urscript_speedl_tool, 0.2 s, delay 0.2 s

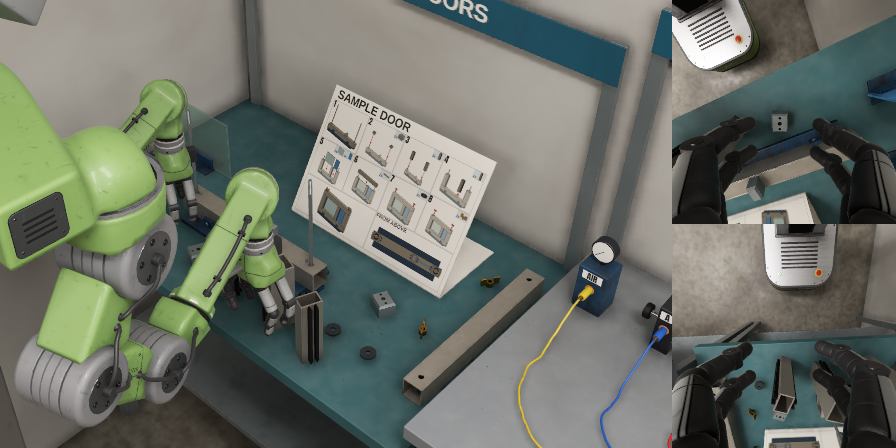R -123 1158 1151, 0 100 0, -72 0 69, 68, tips 18 -42 147, 18 42 147, -18 42 147, -18 -42 147. L -311 1212 1500, 0 100 0, -38 0 92, 62, tips 18 39 147, 18 -39 146, -18 -39 146, -18 39 146. Base. Camera 2121, 1 64 77, 100 -1 0

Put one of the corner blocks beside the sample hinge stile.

speedl(in_tool([0.010, 0.004, -0.004, 0.01, -0.02, 0.00]), a=5) # right
rq_move(117) # right
set_thumb([0.000, 0.000, 0.000]) # right
set_index([0.000, 0.000, 0.000]) # right
set_middle([0.000, 0.000, 0.000]) # right
set_ring([0.000, 0.000, 0.000]) # right
speedl(in_tool([0.010, 0.000, -0.004, 0.00, -0.01, 0.00]), a=5) # left
rq_move(129) # left
set_thumb([0.000, 0.000, 0.000]) # left
set_index([0.000, 0.000, 0.000]) # left
set_middle([0.000, 0.000, 0.000]) # left
set_ring([0.000, 0.000, 0.000]) # left
set_base([-0.003, 0.003, 0.00])
